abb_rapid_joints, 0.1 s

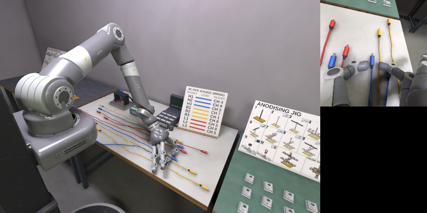R joints -22 66 -27 118 -75 26 -118, 454 -239 14, -4 -72 -69, -99 -8 15, 22, tips 0 -24 158, 30 125 157, 0 21 160, -30 125 157. Torso joints 849. Camera -100 -551 667, 70 52 -49, 61 -79 4
MoveAbsJ [-21.7,65.7,-27.3,118.4,-75.2,25.7,-118.5], vmax, fine, tool0;
g_MoveTo 22.0;
Set_thumb [0.0,-23.9,157.7];
Set_index [30.3,124.5,157.1];
Set_middle [0.0,21.4,160.1];
Set_ring [-30.3,124.5,157.1];
Set_torso [849.2];

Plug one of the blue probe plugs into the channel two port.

MoveAbsJ [-22.1,66.4,-27.3,118.1,-75.4,25.7,-117.9], vmax, fine, tool0;
g_MoveTo 22.1;
Set_thumb [0.0,-24.6,157.5];
Set_index [30.3,124.5,157.2];
Set_middle [0.0,21.6,160.4];
Set_ring [-30.3,124.5,157.2];
